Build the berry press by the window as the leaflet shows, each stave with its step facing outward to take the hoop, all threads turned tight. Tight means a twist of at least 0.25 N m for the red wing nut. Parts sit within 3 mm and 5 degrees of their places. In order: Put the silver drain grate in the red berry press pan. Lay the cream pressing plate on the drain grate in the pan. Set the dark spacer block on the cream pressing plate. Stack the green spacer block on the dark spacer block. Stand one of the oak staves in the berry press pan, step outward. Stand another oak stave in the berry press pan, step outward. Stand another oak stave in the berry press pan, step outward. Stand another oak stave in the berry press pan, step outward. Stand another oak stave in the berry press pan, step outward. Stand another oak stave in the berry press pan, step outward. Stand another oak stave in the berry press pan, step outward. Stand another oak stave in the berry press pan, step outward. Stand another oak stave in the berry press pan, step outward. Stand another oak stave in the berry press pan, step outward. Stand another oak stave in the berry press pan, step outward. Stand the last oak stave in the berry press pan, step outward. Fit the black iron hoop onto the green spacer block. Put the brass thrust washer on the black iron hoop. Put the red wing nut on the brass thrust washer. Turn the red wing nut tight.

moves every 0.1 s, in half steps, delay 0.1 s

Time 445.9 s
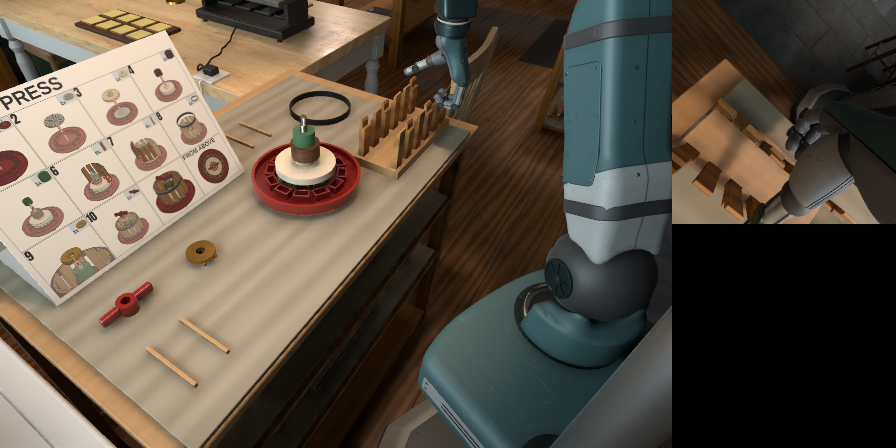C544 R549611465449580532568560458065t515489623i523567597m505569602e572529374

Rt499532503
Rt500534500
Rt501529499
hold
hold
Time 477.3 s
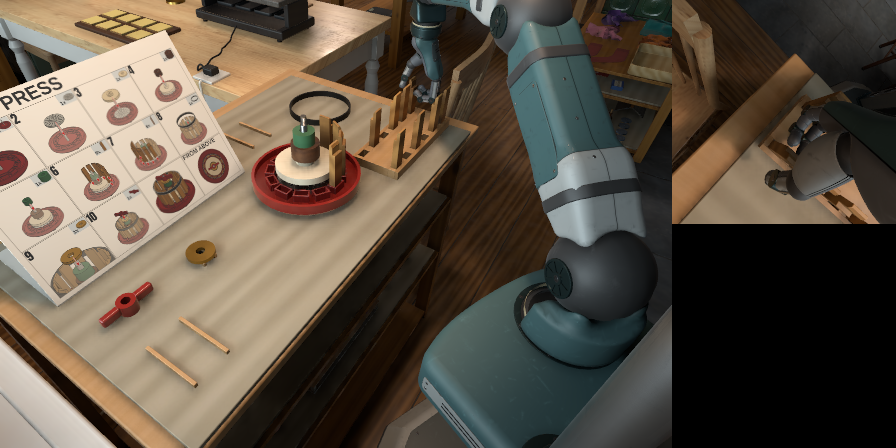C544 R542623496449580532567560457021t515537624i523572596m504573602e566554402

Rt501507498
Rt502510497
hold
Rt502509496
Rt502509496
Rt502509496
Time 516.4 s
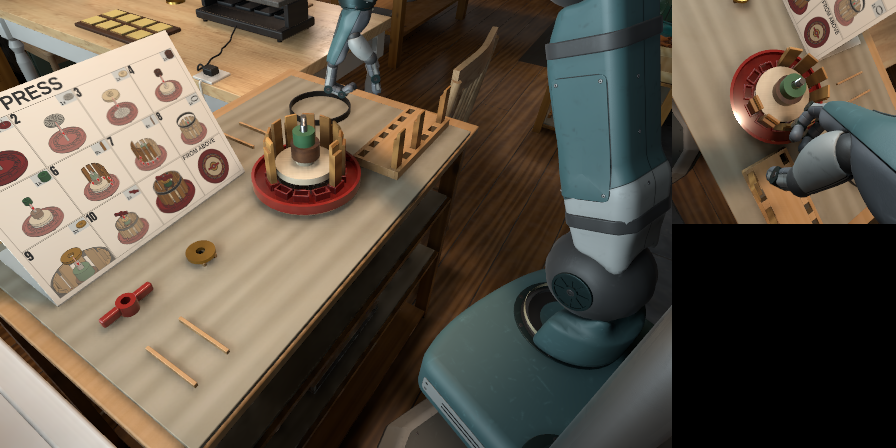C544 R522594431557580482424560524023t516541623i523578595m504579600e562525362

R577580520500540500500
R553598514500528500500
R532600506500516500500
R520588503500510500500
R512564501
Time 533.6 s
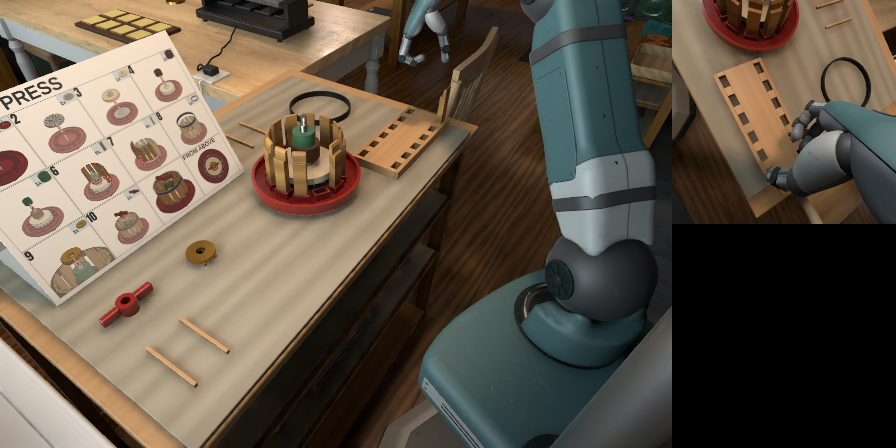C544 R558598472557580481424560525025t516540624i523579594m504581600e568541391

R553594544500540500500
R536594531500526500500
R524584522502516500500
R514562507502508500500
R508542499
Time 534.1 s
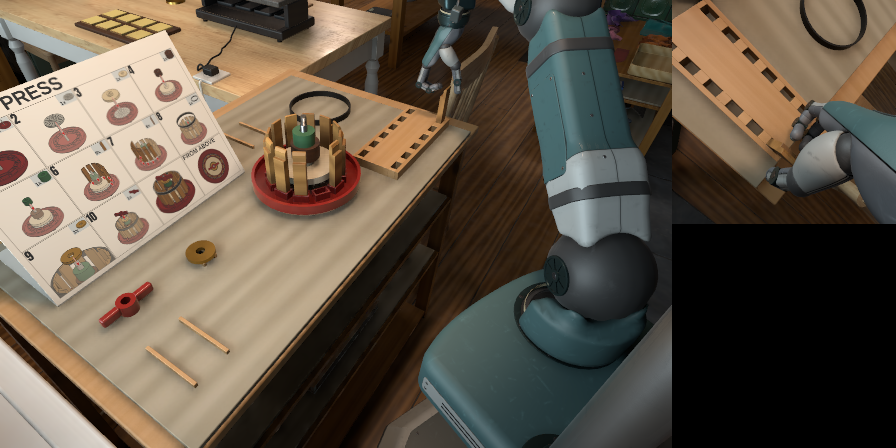C544 R567620479551580468432560542025t516540624i523579594m504581600e572549400

R502522498
hold
R500500500
hold
hold
hold
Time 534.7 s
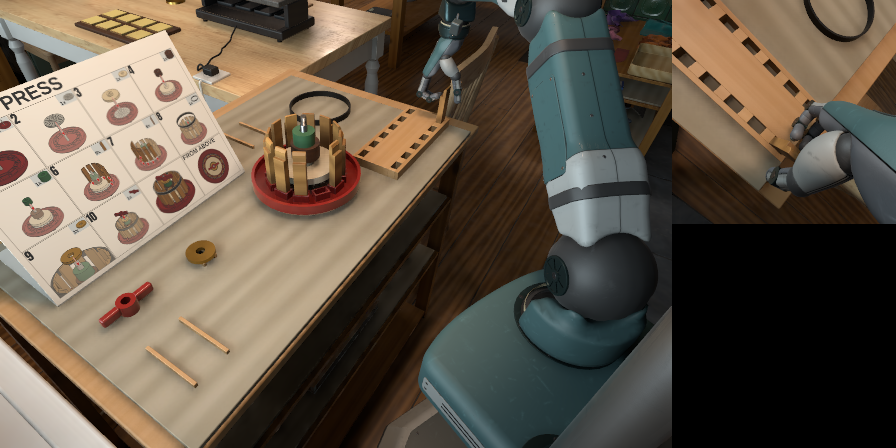C544 R567622479551580468432560542025t516540624i523579594m504581600e572549399

Rt502509497
hold
Rt502509496
Rt502509496
Rt502509496
Rt502509495
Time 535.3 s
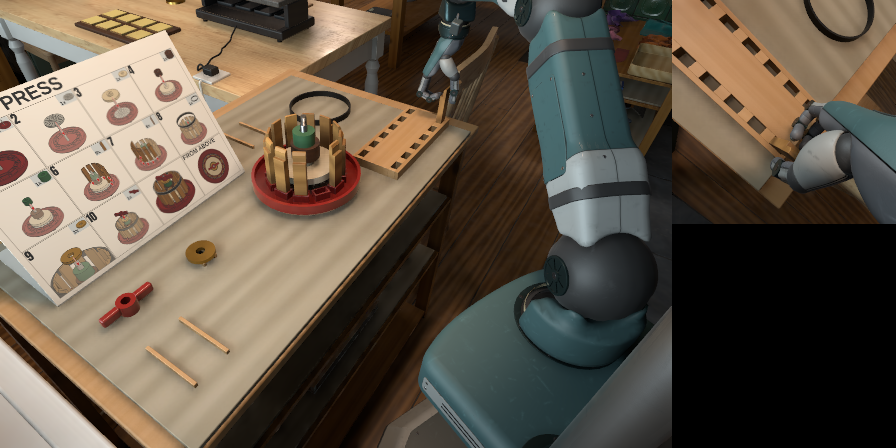C544 R567622479551580468432560542013t518552619i523579594m504581600e572549399

Rt502509495
Rt502508495
Rt501508494
Rt501508494
Rm500499500
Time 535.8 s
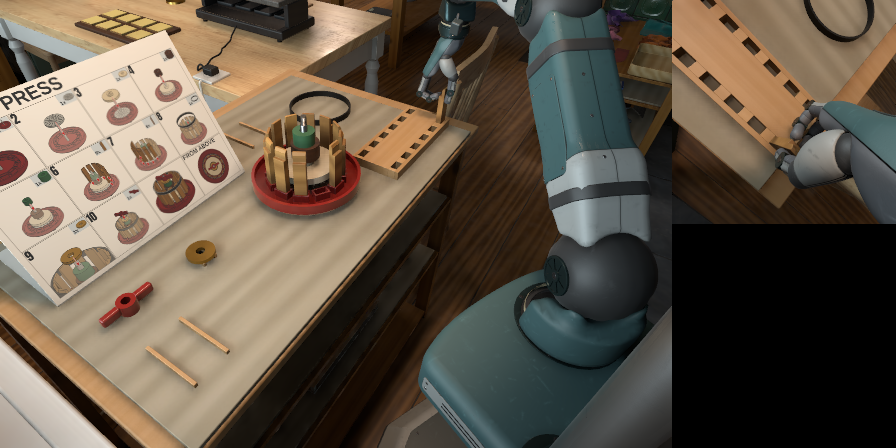C544 R567622479551580468432560542005t520560615i524580594m504581600e572549399

Ri500499500
R500498500
R500482500
R499464492500496500500
R491456455500482500500
R484460417500464500500
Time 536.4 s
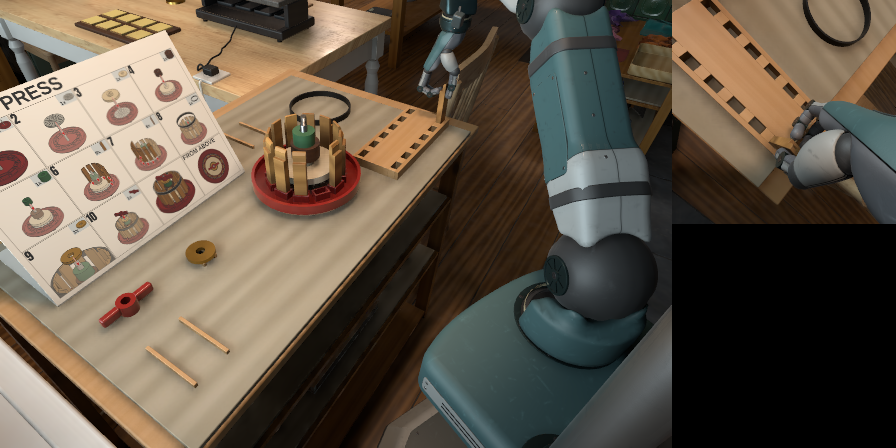C544 R567618478552580470431560541005t520561614i524580594m504581599e572548399

R470468391500446500500
R456476388500434500500
R438484393500422500500
R423488398500414500500
R415492405500408500500
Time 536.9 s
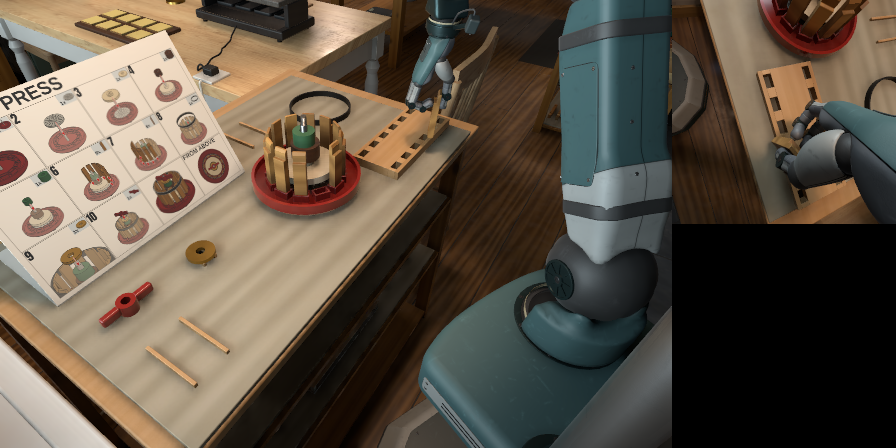C544 R556611452560580503420560498005t520561614i524580594m504581599e570529375

R412494411500406500500
R410492415500406500500
R412492415500406498500
R414494417500404498500
R414494419500404498500
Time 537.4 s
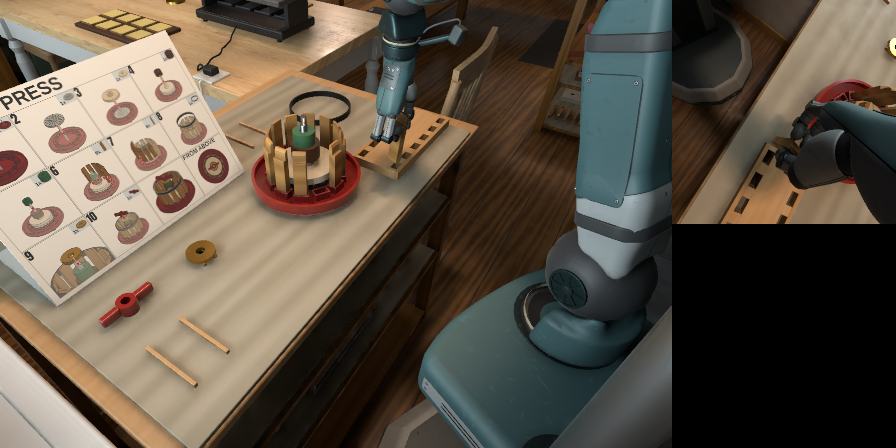C544 R533609431537579548449561439005t520561614i524580594m504581599e568522355

R414494421500404500500
R411494427502404500500
R404494441502404500500
R399496458502406498500
R400504491500418498500
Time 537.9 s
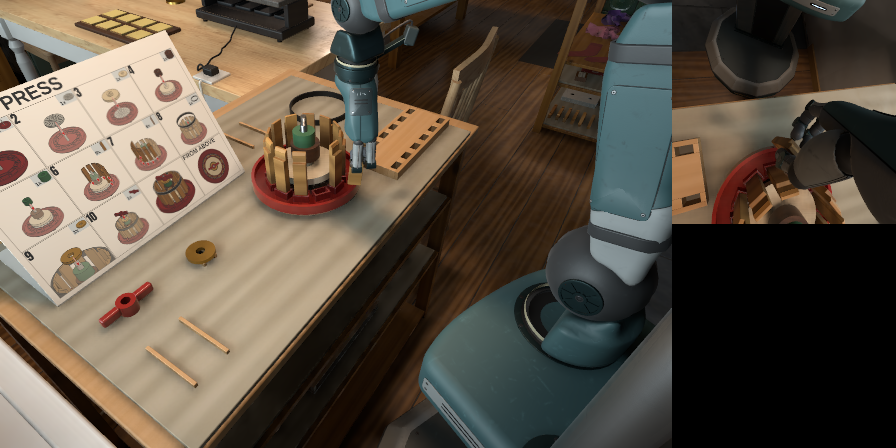C544 R504608413482578560520562424005t520561614i524580594m504581599e567520346

R410512517502434500500
R442524522502460500500
R477530510
R496520502
R500508500
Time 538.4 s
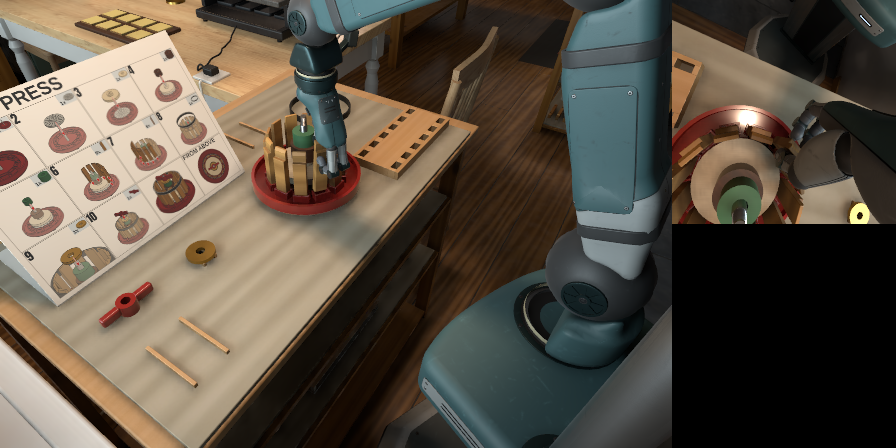C544 R491613415465578551543562435005t520561614i524580594m504581599e558523352

R500502500500500500500
hold
hold
R504500506
R505502510500498500500
R503510510
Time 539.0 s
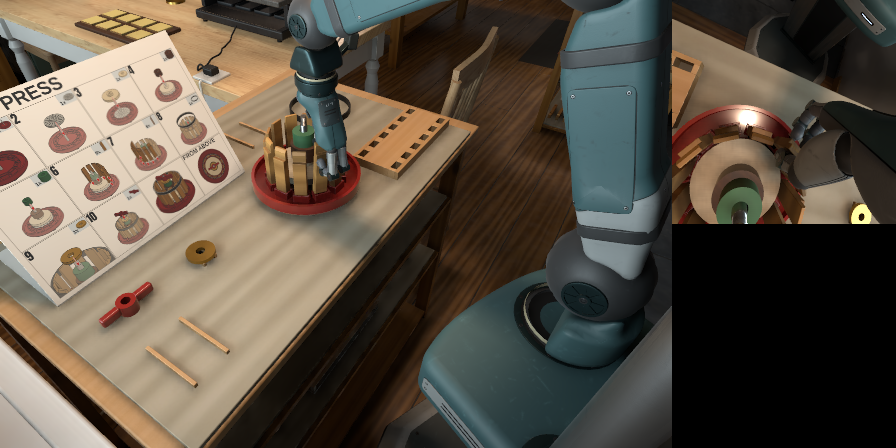C544 R491613416465578551543562435005t520561614i524580594m504581599e558523353

R502516504
R500520500
R498520498
R498514498
hold
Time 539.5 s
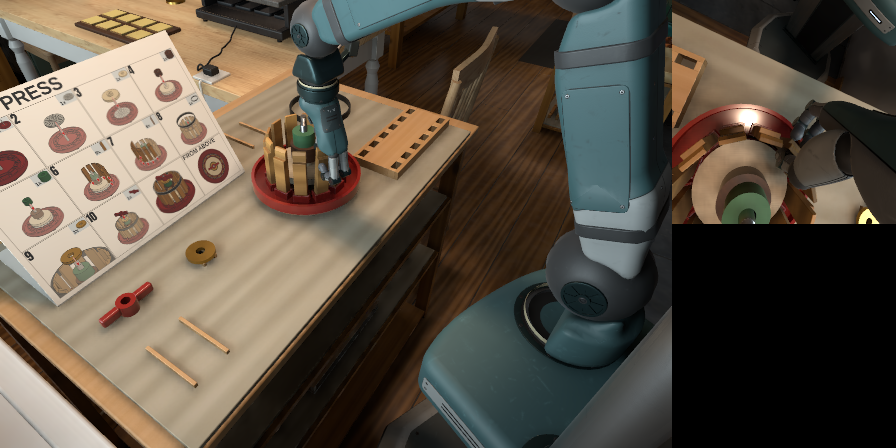C544 R491617416465578551544562435005t520561614i524580594m504581599e557524354

hold
Rt498491505i500499500m500499500
Rm500499500
Rt499491505m500501500
Rt498491504i500501500m500501500
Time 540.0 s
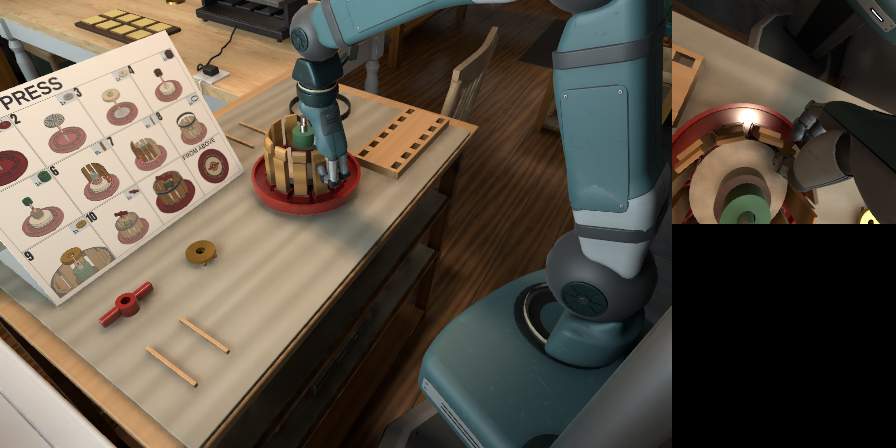C544 R491618416465578551544562435011t518554618i523579594m504581600e557524354

Rt498491504
Rt498491504
Rt498493503
hold
hold
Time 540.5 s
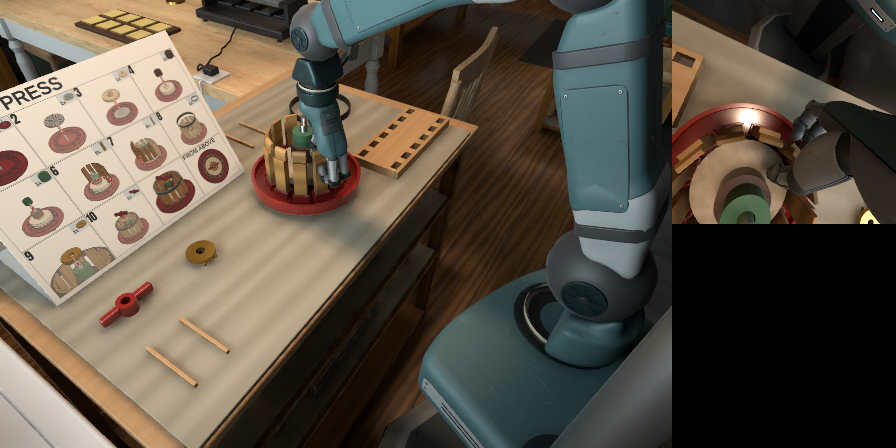C544 R491618416465578551544562435024t516542624i524580594m504581600e557524354

hold
hold
hold
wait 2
R502482498t500498500
R502462496
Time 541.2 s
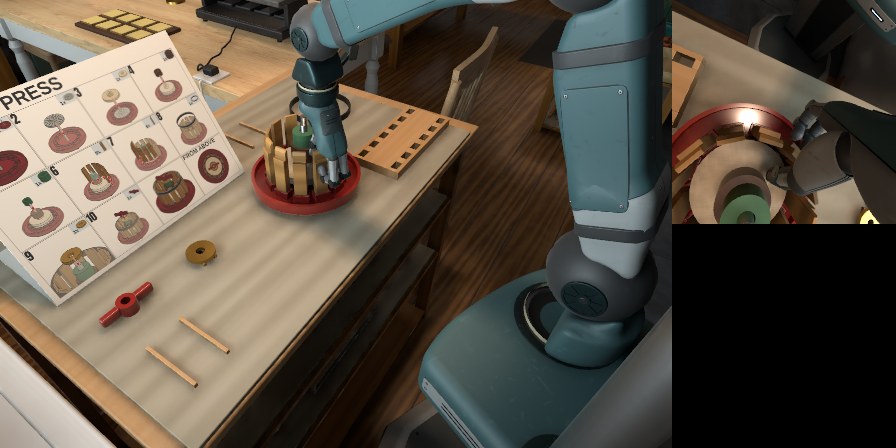C544 R491618416465578551544562435025t516541624i524580594m504581600e557524354

R502452496
R500456500
R498472502
hold
R500498500
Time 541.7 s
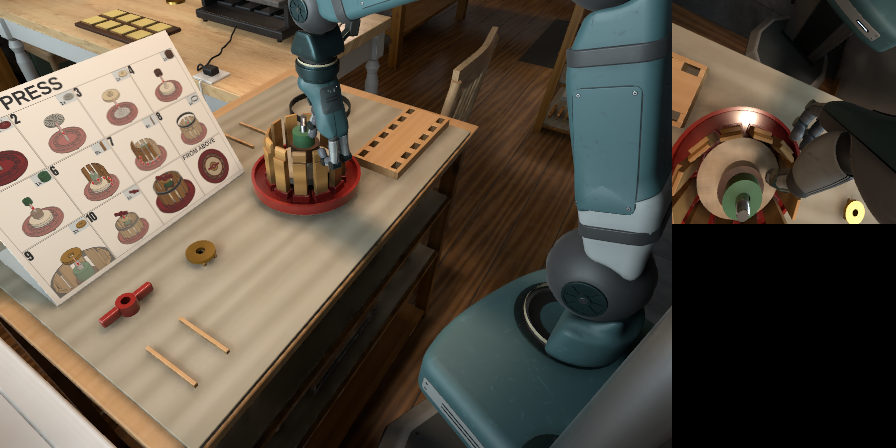C544 R491608416465578551544562435027t515539624i524580594m504581600e559523351

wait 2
Rt499492502i500505506m500502502
Rt498469503i499520515m500512508
Rt498446495i498538515m500526510
Rt500437483i498542506m500537507
Rt500453480m500532501
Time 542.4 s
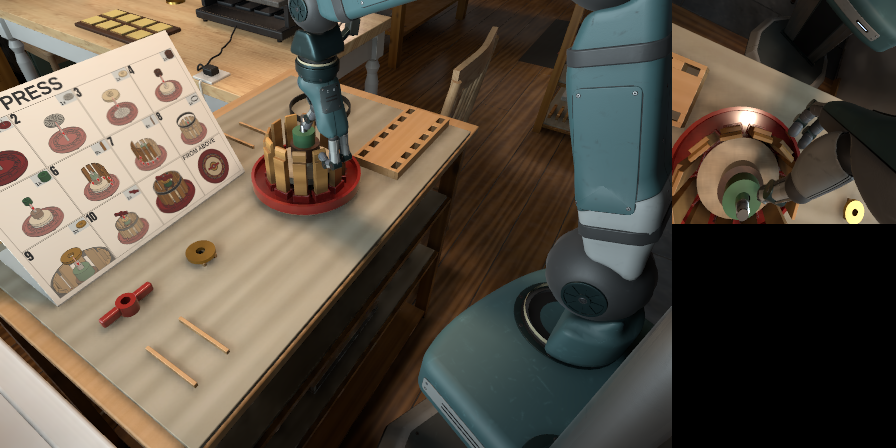C544 R491608416465578551544562435089t514501625i522609611m504600610e559523351

Rt499475485i499513496m500520498
Rt501492493m500512498
Rt501497496
R502498500500502500500t502502502i500495505m500497504
R510490499502516502500t501511510i500488510m500488510
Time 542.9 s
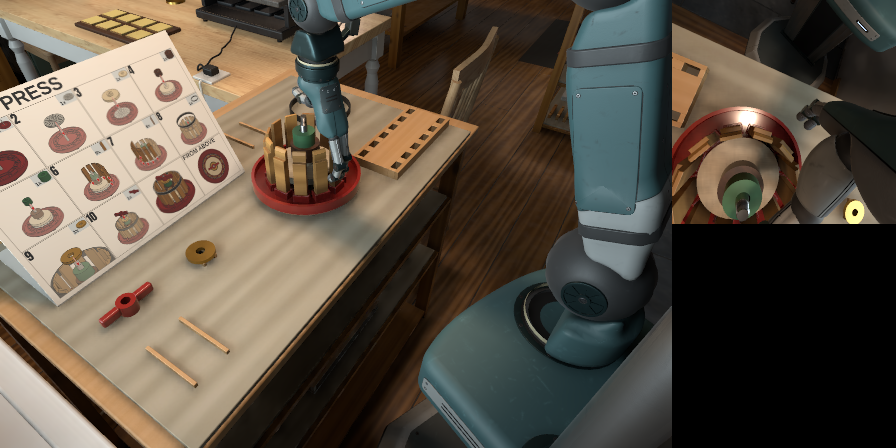C544 R491608416465578551544562435096t514465607i521629607m504630609e559523351

R520478498504534506500t500511509i500488510m500488510
R536460497505560510500t500511507i500487509m500488509
R546446497505582514500t500507503i500489507m500492505
R548442504505594518500i500494503m500494503
R545446513502598520500t500503502i500496502m500495502
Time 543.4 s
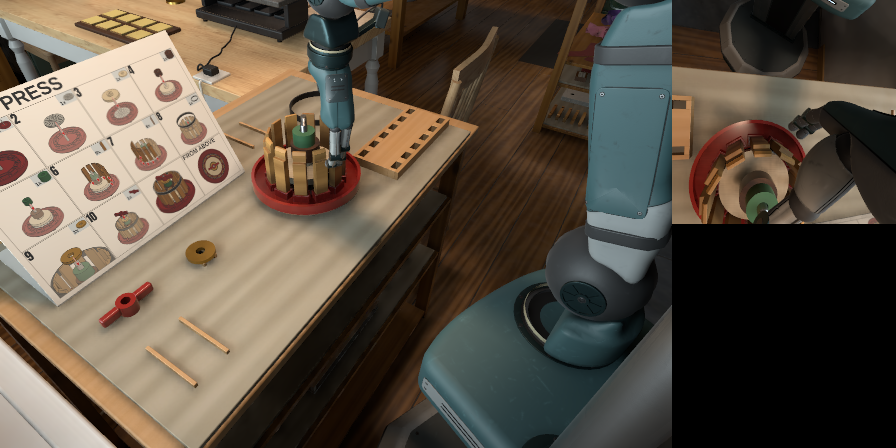C544 R499600416483575564510566426096t515478617i521613620m504614621e566520346

R536458531500596522500t500504503i500498501m500497502
R524466548500596524500m500499500
R511478567498596526500t500509502i500490503m500494501
R504488583498596528500t500502500i500499500m500499500
R499496594498596530500t500509503i500496502m500498501
